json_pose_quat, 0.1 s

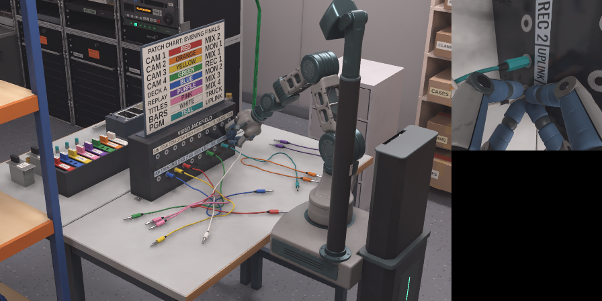R 640 -234 944, 69 2 -73, 54 -69 49, 11, tips 0 -19 156, 11 0 154, 0 11 154, -14 0 155. Base. Camera -863 1605 2016, 58 -69 -43, -77 -64 0
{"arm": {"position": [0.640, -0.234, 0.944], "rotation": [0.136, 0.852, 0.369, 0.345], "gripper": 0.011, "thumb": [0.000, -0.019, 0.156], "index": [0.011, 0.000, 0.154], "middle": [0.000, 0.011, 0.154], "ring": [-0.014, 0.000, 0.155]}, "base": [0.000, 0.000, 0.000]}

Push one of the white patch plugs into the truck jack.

{"arm": {"position": [0.651, -0.233, 0.942], "rotation": [0.138, 0.851, 0.370, 0.347], "gripper": 0.000, "thumb": [0.000, -0.013, 0.154], "index": [0.006, 0.000, 0.151], "middle": [0.000, 0.006, 0.151], "ring": [-0.006, 0.000, 0.151]}}
